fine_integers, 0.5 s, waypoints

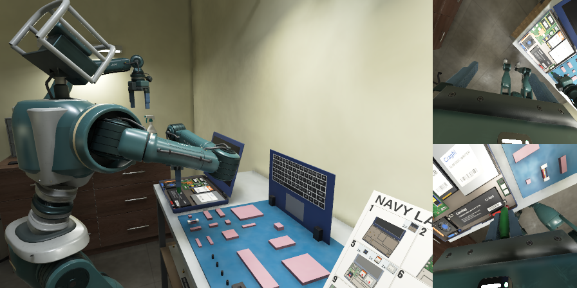R 369 -121 119, 0 1 -100, -71 -70 -1, 17. L 472 250 406, 0 0 -100, 0 -100 0, 110. Base. Camera -288 -838 490, 76 61 -21, 62 -78 -1
36875,-12054,11914,-28941,12049,-1,1659,47159,24967,40634,31412,23,4,11000,0,0,0

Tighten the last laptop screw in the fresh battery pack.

36842,-12130,11923,-30677,-6742,-106,48,47171,24960,40624,31413,22,2,11000,5,10,1
